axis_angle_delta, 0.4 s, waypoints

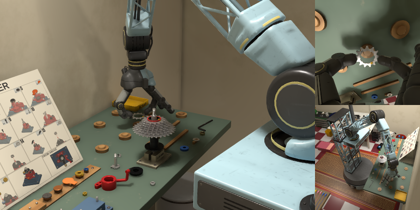R 729 -229 42, 0 -1 -100, -36 -93 1, 45, tips 0 -35 158, 30 112 167, 0 32 160, -30 117 164. Camera -206 791 618, 60 -72 -36, -77 -64 0

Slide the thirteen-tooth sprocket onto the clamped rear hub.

position: -8.9 6.7 8.8; rotation: -0.04 0.09 -1.00 3.1; gripper: 3.1; thumb: 0.0 0.3 -0.1; index: 0.0 0.0 0.0; middle: 0.0 -0.4 -0.1; ring: 0.0 0.0 0.0
